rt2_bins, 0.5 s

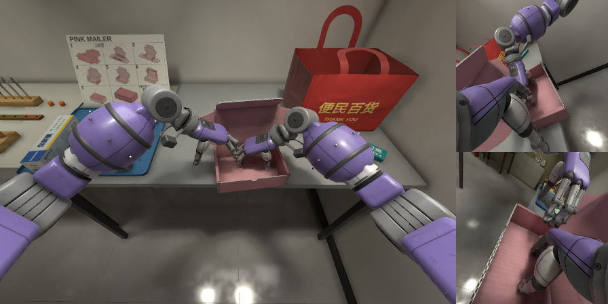R 546 -85 778, 1 1 -100, 14 99 1, 67, tips 17 7 124, 21 89 125, 4 89 126, -12 90 121. L 512 35 859, 0 0 -100, -27 96 1, 96, tips 15 12 123, 21 -106 124, 4 -106 125, -13 -106 121. Base. Head 0 49. Camera 178 0 1265, 66 0 -75, 0 -100 0

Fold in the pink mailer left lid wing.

0 128 128 130 129 127 128 68 126 125 128 128 128 128 128 129 128 128 128 128 128 128 128 128 128 128 0 128 128 128 128 128 128 128 128 128 128 128 128 128 128 128 128 128
